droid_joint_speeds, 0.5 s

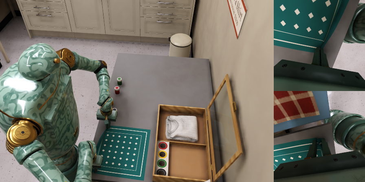R joints 71 37 -113 130 74 -89 39, 259 -131 13, 1 3 -100, -100 1 -1, 17. L joints 35 44 -70 129 79 -111 20, 278 155 13, -1 -5 -100, -100 1 0, 2. Torso joints 351. Base. Camera 579 -725 1261, -10 69 -72, 99 13 -1

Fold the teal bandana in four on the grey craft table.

[0.01, 0.00, 0.01, -0.02, 0.03, 0.01, -0.04, 0.95, 0.00, 0.00, 0.00, 0.00, 0.00, 0.00, 0.00, 0.97, 0.000, 0.000, 0.000, 0.000]
